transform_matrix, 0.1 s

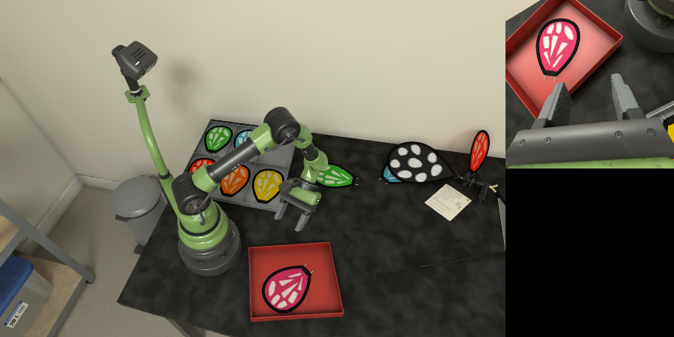R 215 -91 91, -68 -32 -66, -42 91 0, 56. Camera -48 -457 868, 27 58 -77, 87 -50 -7
matrix: -0.605 -0.420 -0.677 0.215 -0.277 0.907 -0.317 -0.091 0.747 -0.004 -0.665 0.091; gripper: 0.056

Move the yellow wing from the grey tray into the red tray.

matrix: -0.492 -0.557 -0.669 0.213 -0.332 0.830 -0.448 -0.029 0.805 0.002 -0.593 0.089
